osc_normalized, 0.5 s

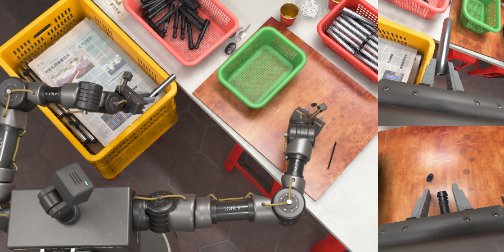R 450 -793 39, 51 -40 -76, -61 -79 0, 45. L 484 -208 172, 38 -56 -74, -69 -70 18, 22. Camera -242 -405 1867, 34 3 -94, -1 -100 -4

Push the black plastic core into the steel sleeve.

[0.016, -0.015, -0.054, 0.000, 0.000, 0.000, 0.19, 0.000, 0.000, 0.000, 0.000, 0.000, 0.000, 1.00]
